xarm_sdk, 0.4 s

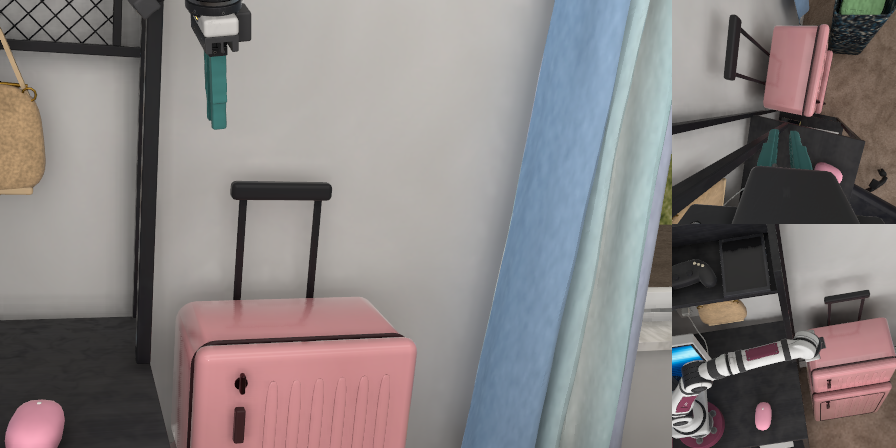R 439 113 368, 13 30 -94, 8 -95 -29, 13. Camera 243 -958 541, 31 91 -27, 95 -30 9
arm.set_servo_cartesian([439.3, 112.8, 367.6, -162.7, -8.5, 2.2])
arm.set_gripper_position(140)

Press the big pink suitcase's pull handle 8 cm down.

arm.set_servo_cartesian([512.8, 181.5, 337.1, -148.5, -16.5, 1.0])
arm.set_gripper_position(2)
